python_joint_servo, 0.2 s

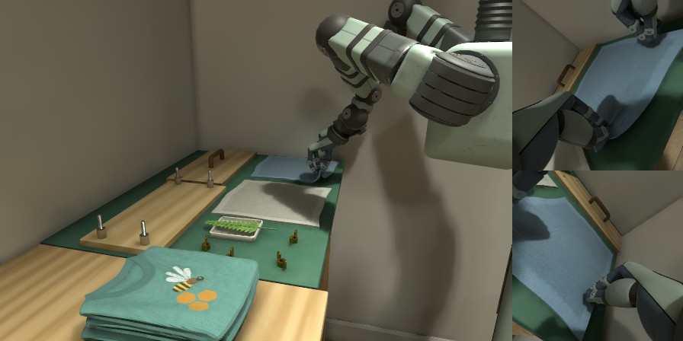R joints 131 9 -7 116 -17 21 -29, 513 -221 36, 4 0 -100, 96 29 4, 0, tips 12 38 105, 18 42 105, 5 37 105, -10 38 103. L joints 113 -16 57 100 67 18 31, 452 -63 33, 2 0 -100, -100 -8 -2, 0, tips 12 -30 104, 14 -41 105, 3 -43 104, -10 -39 103. Torso joints 684. Base. Camera -60 889 378, 59 -74 -31, -78 -62 -1
right.servo_j([2.285, 0.161, -0.121, 2.020, -0.305, 0.358, -0.515])
right.gripper.move(0.000)
right.move_thumb(0.012, 0.038, 0.105)
right.move_index(0.018, 0.042, 0.105)
right.move_middle(0.005, 0.037, 0.105)
right.move_ring(-0.010, 0.038, 0.103)
left.servo_j([1.969, -0.283, 1.003, 1.747, 1.178, 0.319, 0.542])
left.gripper.move(0.000)
left.move_thumb(0.012, -0.030, 0.104)
left.move_index(0.014, -0.041, 0.105)
left.move_middle(0.003, -0.043, 0.104)
left.move_ring(-0.010, -0.039, 0.103)
torso.move(0.684)
base.move(0.000, 0.000, 0.000)

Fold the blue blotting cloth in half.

right.servo_j([2.331, 0.143, -0.117, 2.021, -0.281, 0.322, -0.477])
right.move_thumb(0.015, 0.058, 0.097)
right.move_index(0.017, 0.030, 0.100)
right.move_middle(0.004, 0.033, 0.103)
left.servo_j([2.008, -0.255, 1.025, 1.759, 1.173, 0.286, 0.505])
left.move_thumb(0.015, -0.044, 0.098)
left.move_index(0.016, -0.028, 0.100)
left.move_middle(0.003, -0.041, 0.103)
